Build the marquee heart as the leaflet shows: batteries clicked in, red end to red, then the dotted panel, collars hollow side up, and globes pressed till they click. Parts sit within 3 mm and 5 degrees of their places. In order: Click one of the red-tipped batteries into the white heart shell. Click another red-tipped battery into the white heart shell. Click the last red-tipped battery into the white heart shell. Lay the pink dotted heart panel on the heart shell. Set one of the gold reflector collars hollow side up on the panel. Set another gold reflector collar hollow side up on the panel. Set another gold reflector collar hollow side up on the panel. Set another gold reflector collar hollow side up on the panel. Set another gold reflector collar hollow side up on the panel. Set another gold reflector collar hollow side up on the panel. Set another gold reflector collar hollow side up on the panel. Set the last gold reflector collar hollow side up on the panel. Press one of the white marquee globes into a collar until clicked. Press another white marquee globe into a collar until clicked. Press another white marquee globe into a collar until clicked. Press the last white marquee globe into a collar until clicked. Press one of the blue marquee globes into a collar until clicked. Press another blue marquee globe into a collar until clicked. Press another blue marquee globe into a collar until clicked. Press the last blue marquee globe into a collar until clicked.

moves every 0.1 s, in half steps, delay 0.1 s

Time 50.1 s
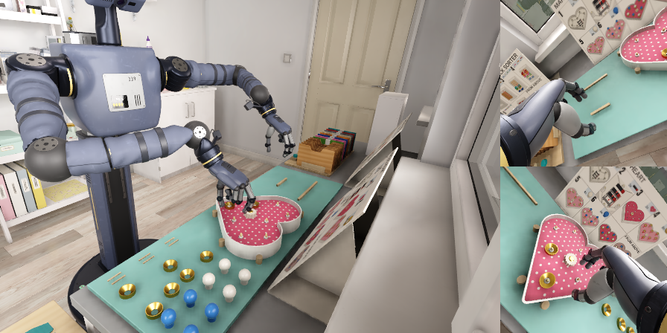C523 R487600413500600500596500473054t515512625i524582626m506581626r490540565l478539559e392557380 L528586499500600500416500554056t515489624i524418626m506418625r490460566l478461559e484527590

R430500414500508502500e419490455
R430500414500508500500e417490461
R432500414500508500500
R432500414500508502500
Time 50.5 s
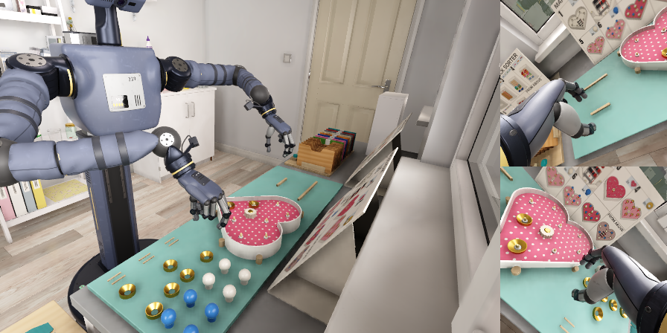C523 R472600394500600500594500467054t515512625i524582626m506581626r490540566l479539559e373555371 L528586499500600500416500554056t515489624i524418626m506418625r490460566l478461559e484527590

R432500414500508502500
R430500414500508500500
R430500414500508500500e417474485
R430502416500508500500
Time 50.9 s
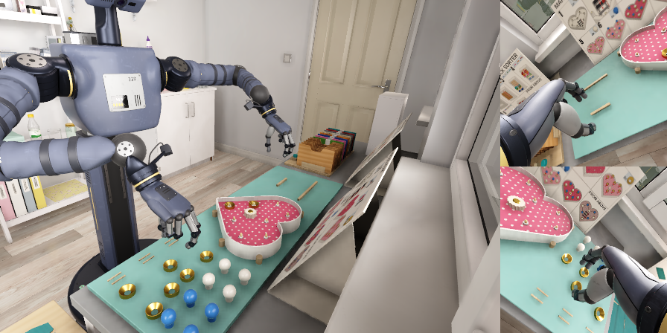C523 R459600377500600500592500462054t515512625i524582626m506581626r490540566l479539559e355551367 L528586499500600500416500554056t515489624i524418626m506418625r490460566l478461559e484527590

R432502414500510500500
R437506420500510502500
R454518441500508502500
R474528468500504500500
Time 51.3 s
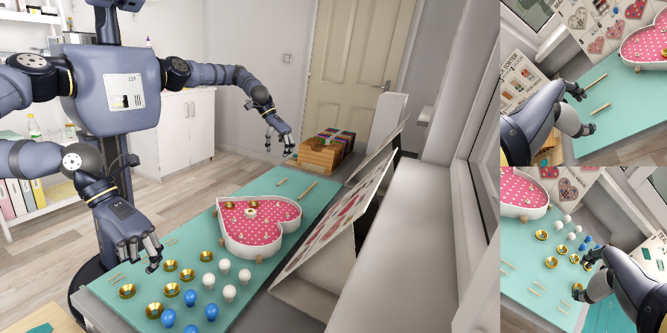C523 R445601359500600500589500455054t515512625i524582626m506581626r490540566l479539559e342548367 L528586499500600500416500554056t515489624i524418626m506418625r490460566l478461559e484527590

R489520487500502500500
hold
R500500500
hold
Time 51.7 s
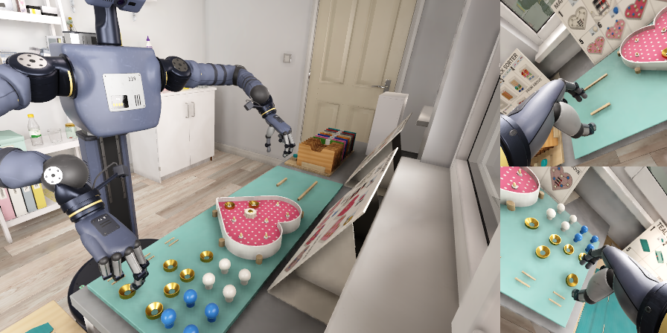C523 R442605357500600500589500454054t515512625i524582626m506581626r490540566l479539559e340548367 L528586499500600500416500554056t515489624i524418626m506418625r490460566l478461559e484527589

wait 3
R498500500 L500500500500502500500
R496500500500502500500 L500500498 B501500502
R492500499 L498500496 B501500505
R492500499 L498500494 B502500509
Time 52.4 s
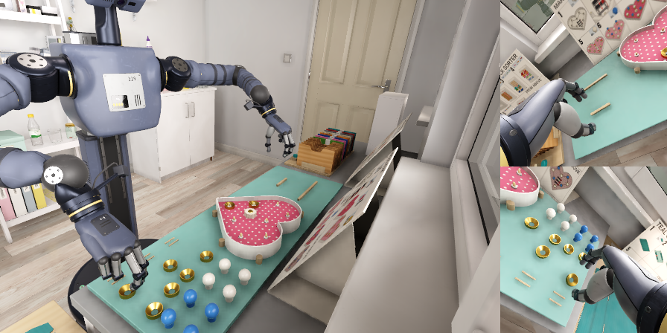C523 R443605357500600500589500454054t515512625i524582626m506581626r490540566l479539559e340548367 L528586500500600500416500554056t515489624i524418626m506418625r490460566l478461559e484528590

R488500501500502500500 L496498494500502500500 B502500511
R482500499 L495500490500504500500 B503500513
R476500496500504500500 L495500484500504500500 B503500515
R470500494500506500500 L495500480500504500500 B504500517
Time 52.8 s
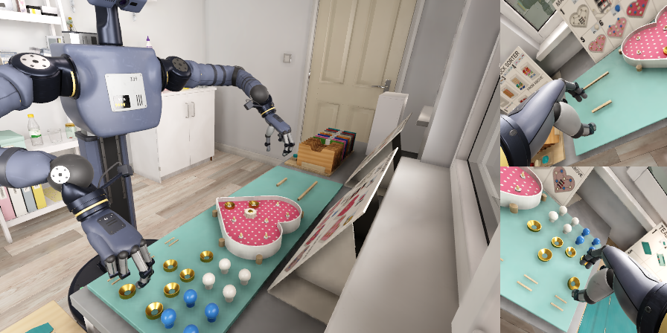C523 R445605358500600500590500456054t515512625i524582626m506581626r490540566l479539559e343547365 L528586502500600500415500553056t515489624i524418626m506418625r490460566l478461559e483529592

R465500492500506500500 L492500476500506500500 B504500519
R461500491500506500500 L492500472500506500500 B505500520
R457500491500506500500 L492500468500506500500 B505500521
R455498489500508500500 L494500466500508500500 B505500522
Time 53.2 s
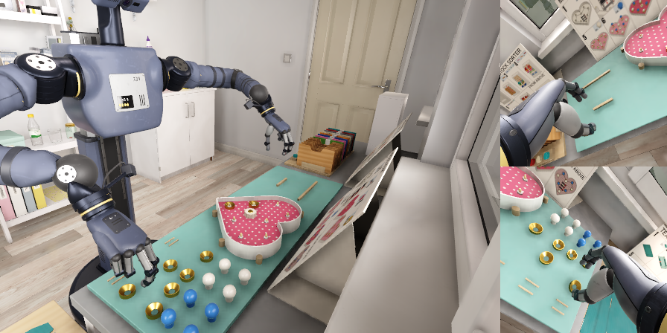C523 R447605359500600500590500457054t515512625i524582626m506581626r490540566l479539559e345544363 L528586504500600500414500551056t515489624i524418626m506418625r490460566l478461559e482533594

R453498487500508500500 L492500464500508500500 B505500523
R451500487500508500500 L492498462500508500500 B506500523
R449500485500508500500 L491498460500508500500 B506500523
R449502485500508502500 L493500460500510500500 B505500523
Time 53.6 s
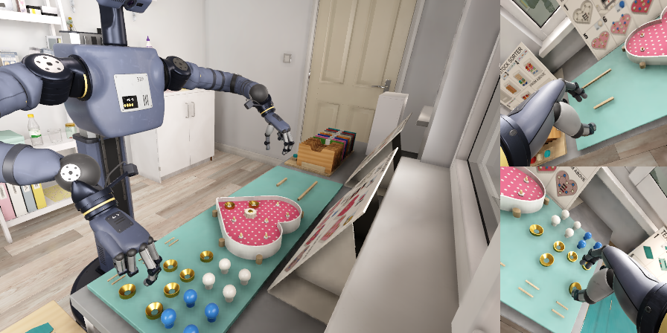C523 R448605359500600500590500457054t515512625i524582626m506581626r490540566l479539559e347540360 L528586505500600500414500551056t515489624i524418626m506418625r490460566l478461559e481538594

R449500487500508502500 L493500460500510500500 B505500522
R449500487500510500500 L492500462500508500500 B505500521
R451500485500508500500 L494500462500508500500 B504500520
R455500485500508500500 L494500462500508500500 B504500518
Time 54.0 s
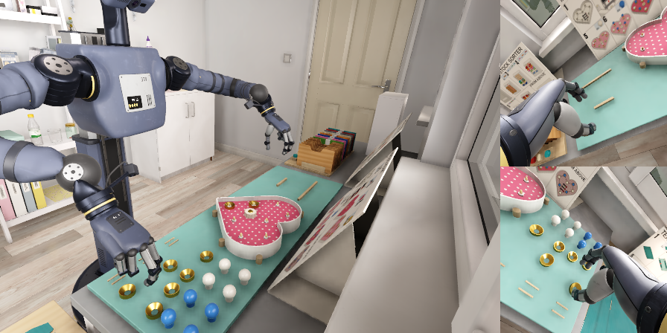C523 R448605359500600500590500457054t515512625i524582626m506581626r490540566l479539559e348534359 L528586505499600500414499551056t515489624i524418626m506418625r490460566l478461559e481543594

R457500489502508500500 L494500464500508498500 B504500516
R459500489500508500500 L496500466500508498500e517508479 B504500515
R463500490500506500500 L496500470500506500500 B503500513
R469500490500504500500 L496500474500504500500 B502500510
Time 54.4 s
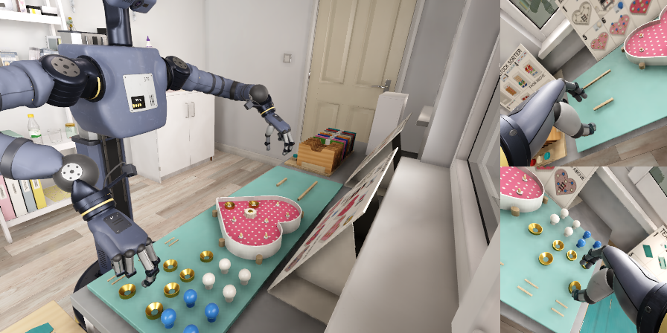C523 R446605358500600500590500456054t515512625i524582626m506581626r490540566l479539559e349528358 L528586503500600500414500552056t515489624i524418626m506418625r490460566l478461559e482546593

R473500490500504500500 L498500476500504500500 B502500507
R477500491500504500500 L499500480500504500500 B501500505
R484500495500504500500 L499500484500504500500
R488500497 L499500488
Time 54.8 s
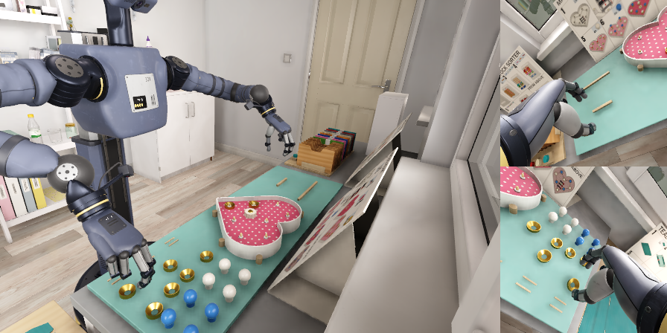C523 R444605357500600500589500455054t515512625i524582626m506581626r490540566l479539559e348525359 L529586501500600500415500553056t515489624i524418626m506418625r490460566l478461559e483548591

R490500497500502502500 L499498492500502500500
R494500496 L500500494
L500500496
hold
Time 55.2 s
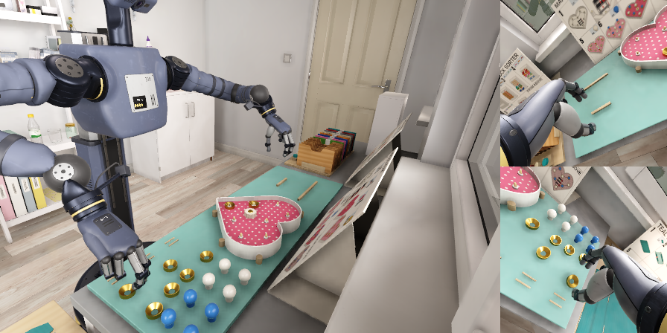C523 R443605357499600500589501454054t515512625i524582626m506581626r490540566l479539559e348524359 L528586500500600501416500554056t515489624i524418626m506418625r490460566l478461559e484548590

hold
R498518498t500505500i499495500m501495500
R496534498500502498500
R496538498i500495500m500494500
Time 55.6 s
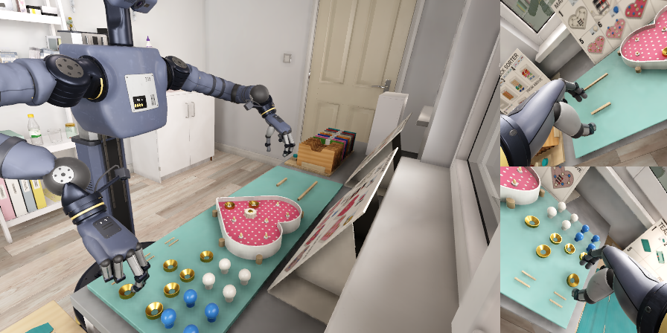C523 R442610356500600500589500454046t515516625i523577626m507577626r490540566l479539559e348525359 L528586499500600500416500554056t515489624i524418626m506418625r490460566l478461559e484548589

R496534498t500504500i500494500m500494500
R498524500t500505500i500493500m500494500
R500514500i500493500m500494500
R500508500t500505500i500493500m500494500
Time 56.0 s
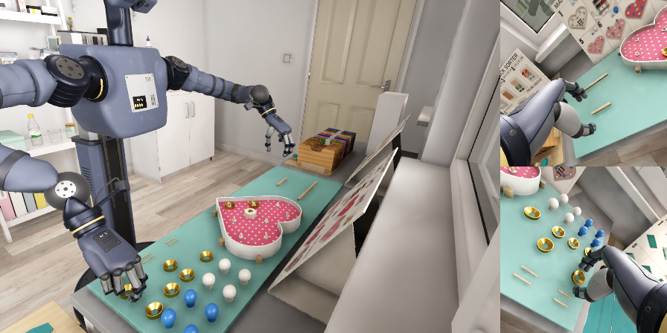C523 R442614356500600500589500453034t515520625i524570626m506570626r490540566l479539559e350527358 L528586500500600500416500554056t515489624i524418626m506418625r490460566l478461559e484548589

Rt500505500i500493500m500494500
Rt500506499i500493499m500494499
Rt500507499i500492499m500494499
Rt500504500i500495500m500495500
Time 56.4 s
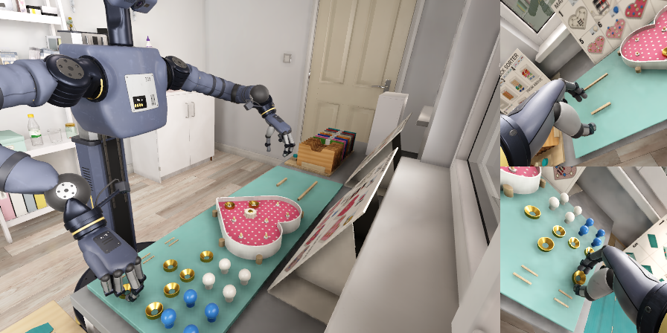C523 R442614356500600500589500453026t515523625i524564626m506564625r490540566l479539559e350527358 L528586500500600500416500554056t515489624i524418626m506418625r490460566l478461559e484548589

Rt500502500i500499500m500498501
Rt501506499i499497499m500499500
R500500500t501511497i499496498m500498498r500501498l500500498
R500492500t502515496i499494497m500496497r500500497l501500497
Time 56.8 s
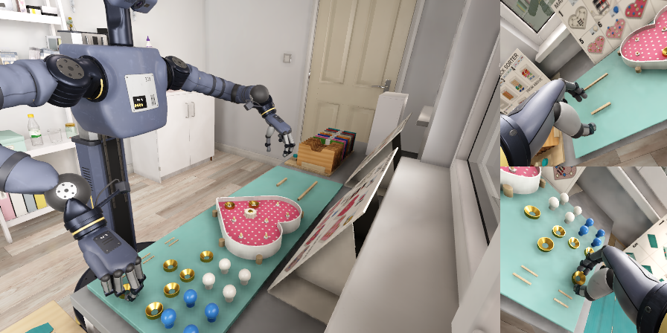C523 R442614356500600500589500453024t515524624i524564626m507563625r490541565l478539558e350527358 L528586500500600500416500554056t515489624i524418626m506418625r490460566l478461559e484548589

R500480500t501512497i499494498m500497498
R500464502t501508499i499494499r500500497l501501497
R507450508i499494499r500500497
R528444526l500500498
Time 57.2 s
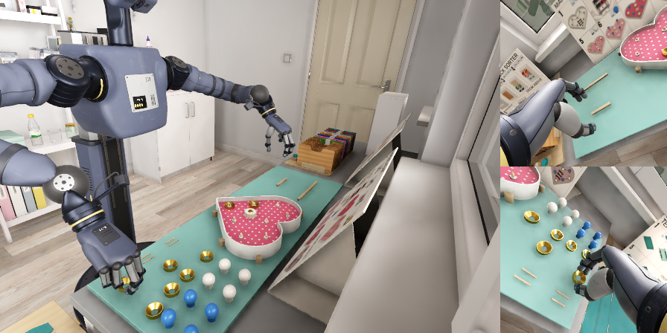C523 R443606358500600500588500453024t515524625i524564626m507563625r490540561l479540555e348525359 L528586500500600500416500554056t515489624i524418626m506418625r490460566l478461559e484548589

R549448547r500500497l500500498
R564468564
R571490572t501509498r500501497l500501498
R575500573
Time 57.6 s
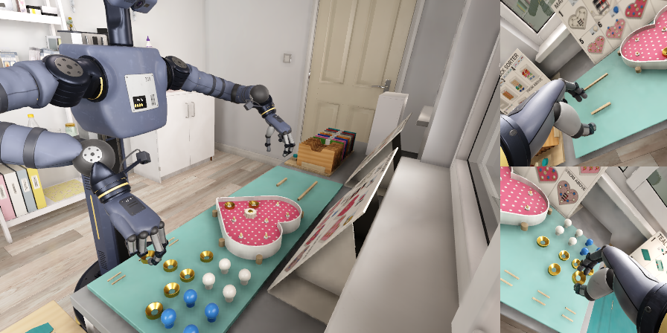C523 R457600372500600500589500454024t515524625i524564626m507563625r490541558l479540553e358534356 L528586500500600500416500554056t515489624i524418626m506418625r490460566l478461559e484548589

R575500575
R575500575r499501499l500501499e600558499
R575500575
R575498575
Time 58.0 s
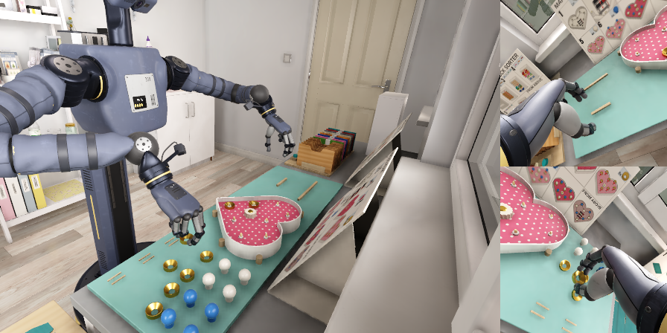C523 R474600389500600500589500454024t515524625i524564626m507563625r490542557l478542552e380547356 L528586500500600500416500554056t515489624i524418626m506418625r490460566l478461559e484548589

R575500575
R575500573
R575500573
R573500575e599524544
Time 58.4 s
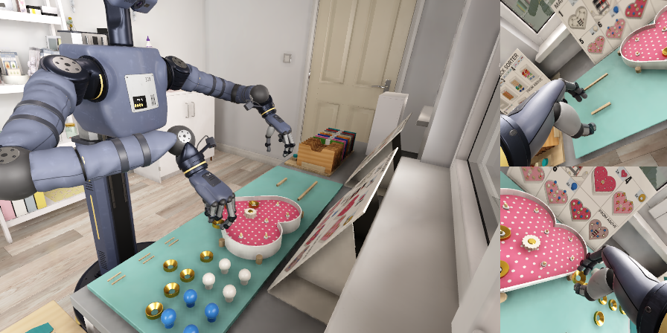C523 R490600405500600500588500453024t515524624i524564626m507563625r490542557l478542552e403557364 L528586499500600500416500554056t515489624i524418626m506418625r490460566l478461559e484548589

R573500575e595518550
R575500575e592514556
R575500575e586510560
R575498573t500510498i499493498r500501499e582506565
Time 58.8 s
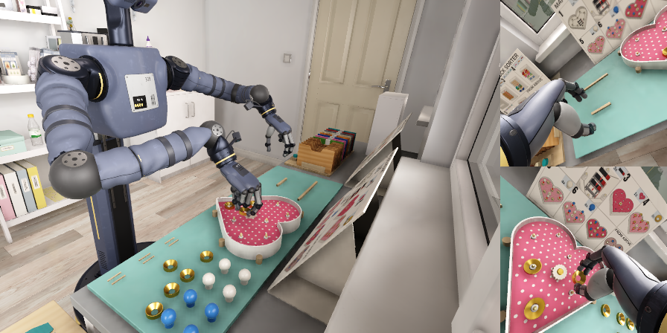C523 R507600422500600500589500453024t515524624i524564626m507563625r490542557l478542552e423560376 L528586500500600500416500554056t515489624i524418626m506418625r490460566l478461559e484548589

R573500573t501511498m499496499e577502567
R571500572t501512497l500500499
R567500568
R552502553m500496498
